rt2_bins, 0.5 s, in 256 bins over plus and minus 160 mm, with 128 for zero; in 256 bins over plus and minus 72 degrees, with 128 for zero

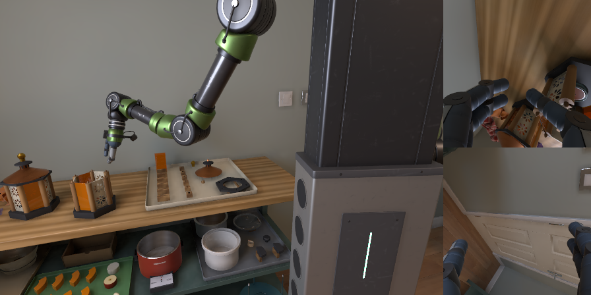R 476 -258 247, 84 -8 -54, 53 -5 84, 126, tips 0 -75 146, 12 74 147, -12 74 147. L 356 769 178, 29 46 -84, -82 -33 -47, 22, tips 0 20 145, 12 -19 147, -12 -19 147. Base. Camera -594 288 487, 96 1 -29, 0 -100 -3

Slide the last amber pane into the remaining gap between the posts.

0 128 128 128 128 128 128 0 128 128 128 128 128 128 128 128 128 186 93 123 77 104 210 210 128 128 128 128 128 128 128 128 128 128 128 128
